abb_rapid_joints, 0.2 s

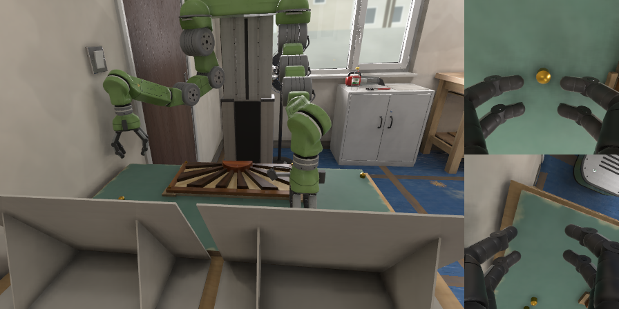R joints 31 -24 85 52 119 149 -23, 420 -398 94, 0 1 -100, -37 93 1, 58, tips 18 -37 146, 18 37 147, -18 36 146, -18 -37 147. L joints 0 51 9 34 142 115 142, 685 199 36, 1 -1 -100, -100 0 -1, 39, tips 18 27 131, 18 -27 130, -18 -27 130, -18 27 130. Torso joints 697. Base. Camera 1261 111 472, -90 -14 -41, -13 99 -4
T_ROB_R: MoveAbsJ [30.8,-23.7,84.9,51.9,119.3,149.0,-23.3], vmax, fine, tool0;
T_ROB_R: g_MoveTo 57.5;
T_ROB_R: Set_thumb [18.3,-36.8,146.5];
T_ROB_R: Set_index [18.4,36.7,146.9];
T_ROB_R: Set_middle [-18.4,36.3,146.5];
T_ROB_R: Set_ring [-18.4,-36.6,146.6];
T_ROB_L: MoveAbsJ [0.3,50.7,9.1,34.2,142.4,114.5,141.8], vmax, fine, tool0;
T_ROB_L: g_MoveTo 38.7;
T_ROB_L: Set_thumb [18.4,27.3,130.6];
T_ROB_L: Set_index [18.4,-27.4,130.4];
T_ROB_L: Set_middle [-18.4,-27.4,130.3];
T_ROB_L: Set_ring [-18.4,27.4,130.2];
Set_torso [697.3];
Set_base [0.0,0.0,0.0];

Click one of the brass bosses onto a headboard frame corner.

T_ROB_R: g_MoveTo 58.2;
T_ROB_R: Set_thumb [18.3,-36.9,146.5];
T_ROB_R: Set_index [18.4,36.2,146.9];
T_ROB_R: Set_ring [-18.4,-37.0,146.8];
T_ROB_L: MoveAbsJ [0.5,51.7,6.0,33.2,144.7,110.2,143.8], vmax, fine, tool0;
T_ROB_L: g_MoveTo 19.2;
T_ROB_L: Set_thumb [18.4,16.5,130.6];
T_ROB_L: Set_index [18.4,-16.2,130.4];
T_ROB_L: Set_middle [-18.4,-16.2,130.3];
T_ROB_L: Set_ring [-18.4,16.2,130.2];
Set_base [0.0,0.1,0.0];
